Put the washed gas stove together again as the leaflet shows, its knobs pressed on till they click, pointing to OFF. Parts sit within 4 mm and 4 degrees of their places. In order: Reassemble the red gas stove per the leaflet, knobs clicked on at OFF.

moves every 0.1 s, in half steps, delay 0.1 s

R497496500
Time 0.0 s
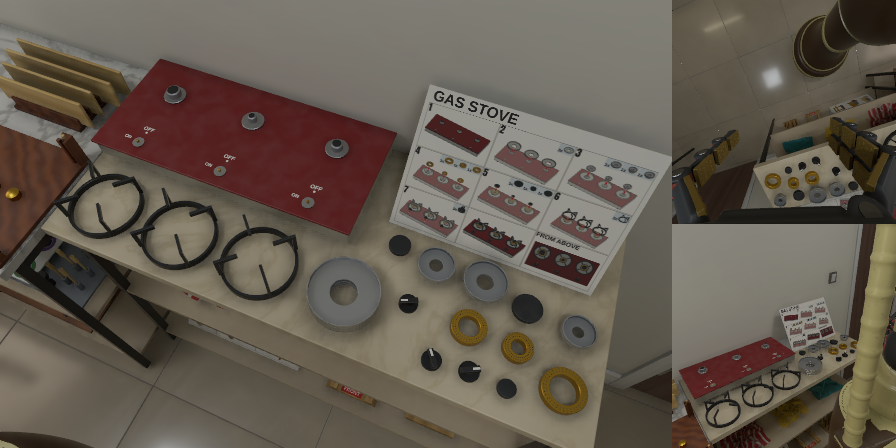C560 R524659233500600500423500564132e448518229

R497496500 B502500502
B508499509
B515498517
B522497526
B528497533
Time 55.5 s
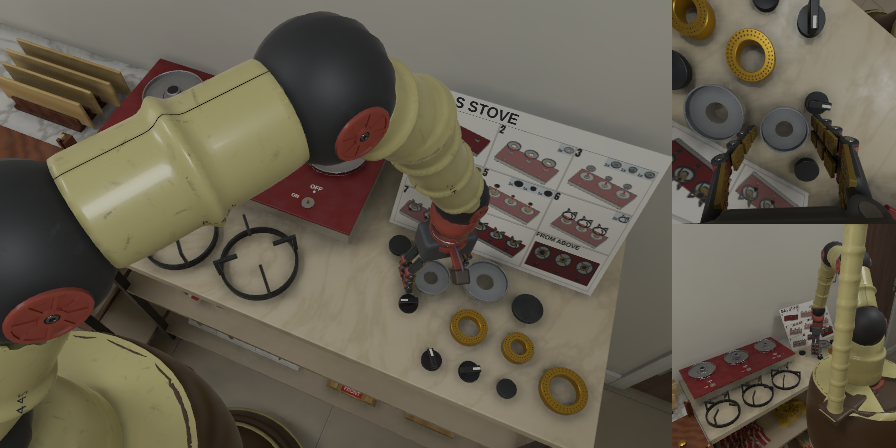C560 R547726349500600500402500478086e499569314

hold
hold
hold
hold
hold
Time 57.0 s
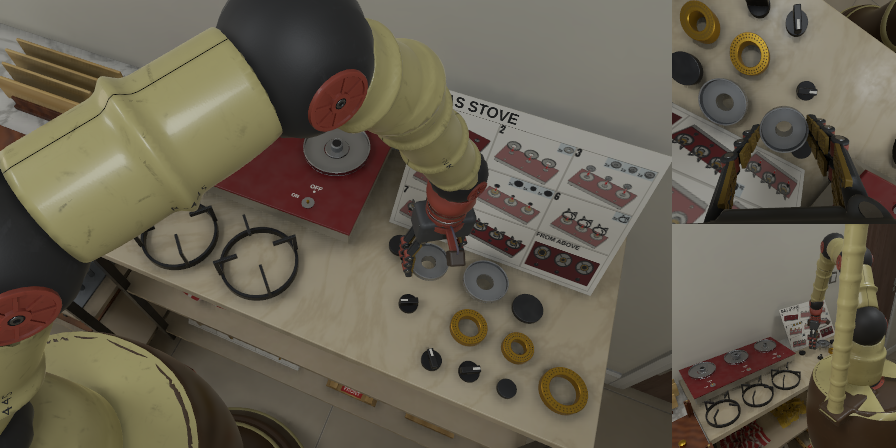C560 R542711355501600500401501486072e492558315

R446444577498520501500
R447446579501520502500
R446446577501520502500
R445446575501520502500
R444448578500520500500
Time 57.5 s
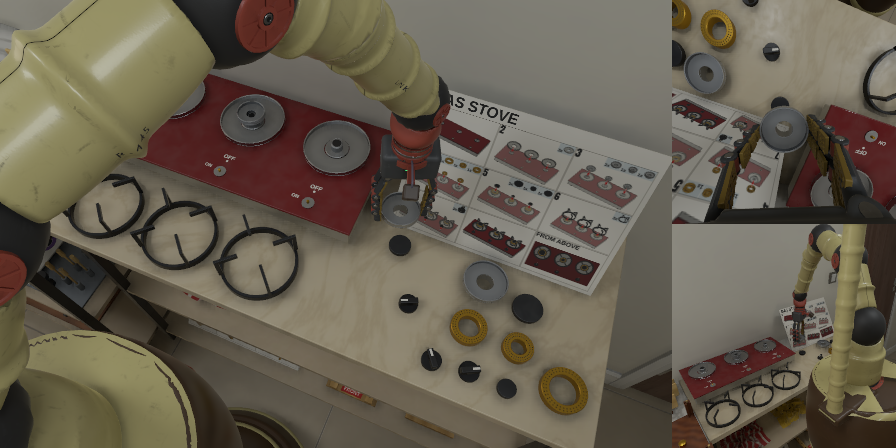C560 R528698376501600500400501506072e479551323

R443456579500520500500
R442474582501520502500
R442492586503520501500
R439510585503520501500
R441516584502520499500
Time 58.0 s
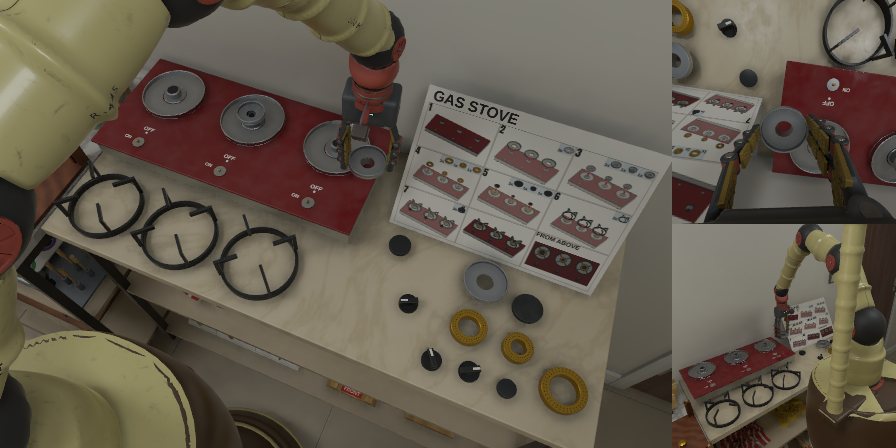C560 R512693398501600499403501524072e470552333

R444518581502518499500
R447516574503518501500
R458512557503512501500
R471506539503506501500
R484504517
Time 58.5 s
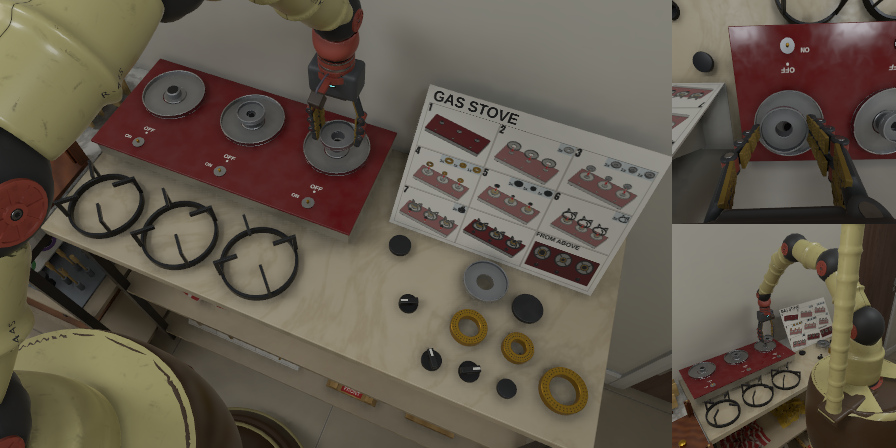C560 R499698416501600500407501537072e463560343

R496506502
hold
hold
hold
hold
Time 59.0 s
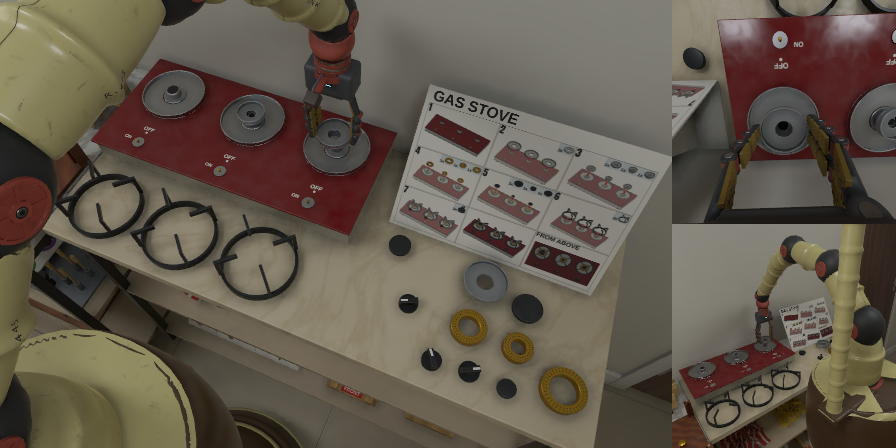C560 R499699417500600500407500537072e463561344

hold
hold
hold
R503496496
hold
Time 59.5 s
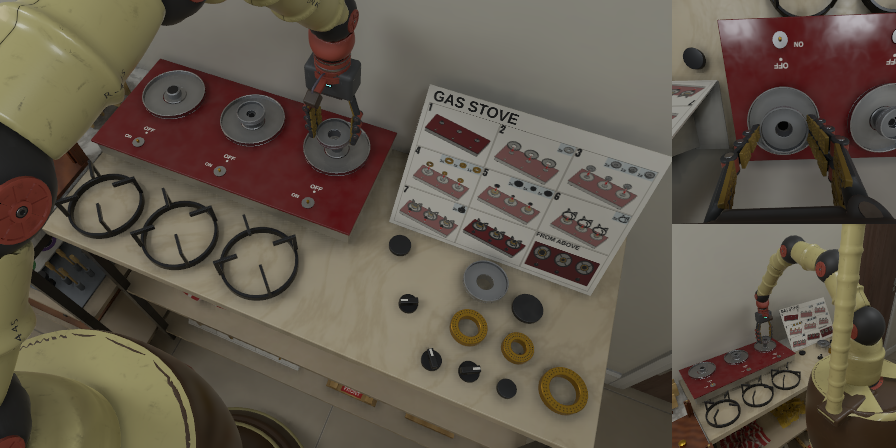C560 R499699417501600500407500537072e463561344

hold
hold
hold
hold
R500496496
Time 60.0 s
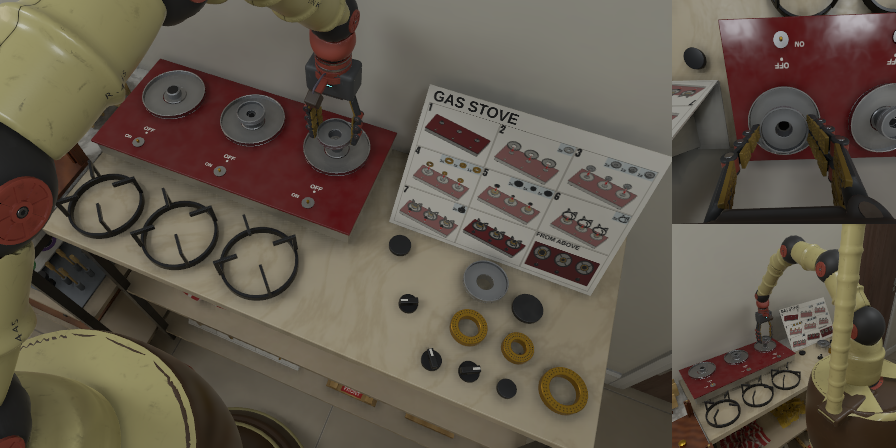C560 R499699417500600500407500537072e464561344

hold
hold
hold
hold
hold
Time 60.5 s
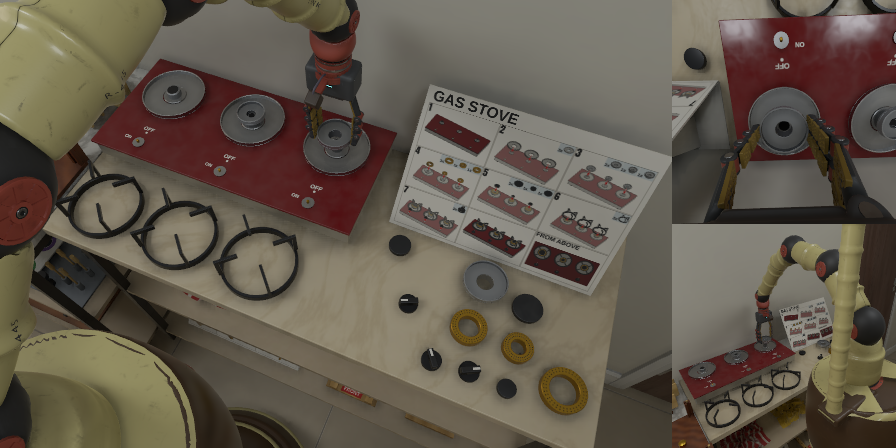C560 R499699417500600500407500537072e464561344

hold
R502504504
R505510509
R504518507
R502520504
